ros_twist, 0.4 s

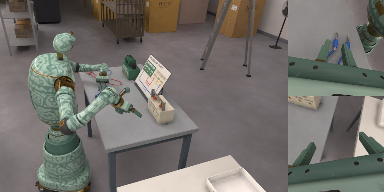R 412 -577 294, 68 9 -73, 39 -88 25, 110. L 377 131 59, -30 -71 -64, -92 39 0, 30. Base. Camera 40 -1596 1072, 34 79 -52, 93 -36 5

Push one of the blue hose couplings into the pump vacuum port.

right_twist: {linear: {x: 0.000, y: 0.000, z: 0.000}, angular: {x: 0.00, y: 0.00, z: 0.00}}
right_gripper: {position: 0.110}
left_twist: {linear: {x: -0.023, y: -0.037, z: -0.081}, angular: {x: 0.00, y: 0.00, z: 0.00}}
left_gripper: {position: 0.030}
cmd_vel: {linear: {x: 0.000, y: 0.000}, angular: {z: 0.000}}
